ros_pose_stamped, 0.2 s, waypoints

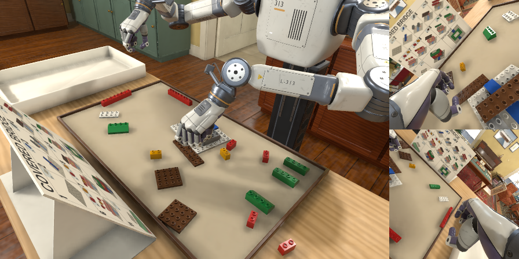R 520 -358 180, 0 -1 -100, 98 17 0, 15, tips 18 26 106, 17 68 107, 6 44 74, -10 40 66, -21 40 59. L 629 63 60, -2 1 -100, -96 29 2, 10, tips 17 -29 106, 18 -65 108, 6 -44 74, -10 -40 66, -21 -39 60. Base. Camera 1029 460 519, -57 -57 -59, -72 69 3
right_pose: {position: {x: 0.5200, y: -0.3577, z: 0.1803}, orientation: {x: 0.643, y: 0.766, z: -0.001, w: 0.002}}
right_gripper: {position: 0.0147}
right_thumb: {thumb_x: 0.0176, thumb_y: 0.0261, thumb_z: 0.1063}
right_index: {index_x: 0.0172, index_y: 0.0679, index_z: 0.1073}
right_middle: {middle_x: 0.0058, middle_y: 0.0438, middle_z: 0.0738}
right_ring: {ring_x: -0.0102, ring_y: 0.0400, ring_z: 0.0661}
right_little: {little_x: -0.0214, little_y: 0.0395, little_z: 0.0590}
left_pose: {position: {x: 0.6288, y: 0.0629, z: 0.0600}, orientation: {x: 0.596, y: -0.803, z: -0.010, w: 0.004}}
left_gripper: {position: 0.0099}
left_thumb: {thumb_x: 0.0173, thumb_y: -0.0291, thumb_z: 0.1063}
left_index: {index_x: 0.0178, index_y: -0.0645, index_z: 0.1079}
left_middle: {middle_x: 0.0063, middle_y: -0.0436, middle_z: 0.0742}
left_ring: {ring_x: -0.0096, ring_y: -0.0402, ring_z: 0.0659}
left_little: {little_x: -0.0215, little_y: -0.0387, little_z: 0.0596}
base: {forward: 0.0000, left: 0.0000, turn_left: 0.000}

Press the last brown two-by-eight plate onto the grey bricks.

right_pose: {position: {x: 0.5198, y: -0.3579, z: 0.1800}, orientation: {x: 0.643, y: 0.766, z: -0.001, w: 0.002}}
right_gripper: {position: 0.0151}
right_thumb: {thumb_x: 0.0175, thumb_y: 0.0265, thumb_z: 0.1070}
right_index: {index_x: 0.0174, index_y: 0.0675, index_z: 0.1073}
right_middle: {middle_x: 0.0057, middle_y: 0.0438, middle_z: 0.0740}
right_ring: {ring_x: -0.0103, ring_y: 0.0402, ring_z: 0.0654}
right_little: {little_x: -0.0210, little_y: 0.0396, little_z: 0.0590}
left_pose: {position: {x: 0.6301, y: 0.0629, z: 0.0460}, orientation: {x: 0.589, y: -0.808, z: -0.001, w: -0.001}}
left_gripper: {position: 0.0104}
left_thumb: {thumb_x: 0.0174, thumb_y: -0.0290, thumb_z: 0.1066}
left_index: {index_x: 0.0178, index_y: -0.0653, index_z: 0.1083}
left_middle: {middle_x: 0.0062, middle_y: -0.0437, middle_z: 0.0746}
left_ring: {ring_x: -0.0098, ring_y: -0.0405, ring_z: 0.0653}
left_little: {little_x: -0.0214, little_y: -0.0388, little_z: 0.0600}
base: {forward: 0.0000, left: 0.0007, turn_left: 0.000}
